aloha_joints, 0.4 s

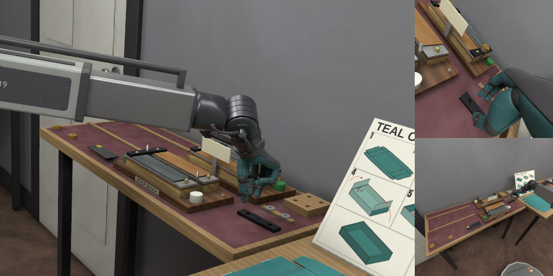R joints 13 83 177 31 -60 -57, 768 -70 67, 0 1 -100, 83 56 0, 29, tips 15 26 122, 24 70 123, 7 70 123, -8 31 78, -18 32 70. Torso joints 665. Base. Camera 200 -1090 527, 39 88 -28, 92 -38 9
[0.227, 1.452, 0.177, 0.539, -1.051, -0.996, 0.32, 0.015, 0.026, 0.122, 0.024, 0.070, 0.123, 0.007, 0.070, 0.123, -0.008, 0.031, 0.078, -0.018, 0.032, 0.070, 0.665, 0.000, 0.000, 0.000]

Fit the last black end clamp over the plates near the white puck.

[0.206, 1.441, 0.181, 0.410, -0.910, -0.708, 0.32, 0.015, 0.026, 0.122, 0.024, 0.070, 0.123, 0.007, 0.070, 0.123, -0.009, 0.031, 0.077, -0.018, 0.032, 0.070, 0.665, 0.000, 0.000, 0.000]
